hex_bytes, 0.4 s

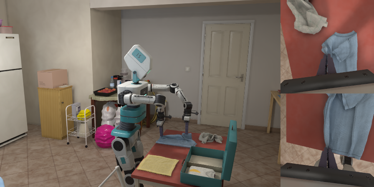R 203 860 2206, 7 98 20, -34 22 -92, 4. L 426 819 2151, 0 100 0, -26 0 -96, 5. Base. Camera 895, 0 21 98, 100 0 0

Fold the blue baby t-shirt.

8008B17B79268087FDFEC7E29DB7E47FD7FDA7CF3C800800800
